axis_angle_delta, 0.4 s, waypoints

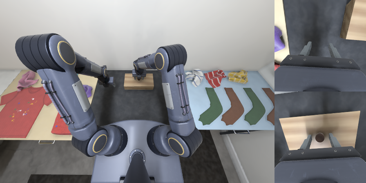R 563 -15 883, 21 0 -98, 0 -100 0, 60. L 467 229 908, 21 0 -98, -1 -100 0, 60. Base. Head 0 60. Camera 40 1 1552, 50 0 -87, 0 -100 0

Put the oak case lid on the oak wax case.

right position: -0.5 -0.2 2.9; rotation: 0.61 -0.67 0.42 0.3; gripper: 7.3
left position: 0.0 0.0 0.0; rotation: -0.18 0.09 0.98 0.4
base: 0.1 0.1 0.0
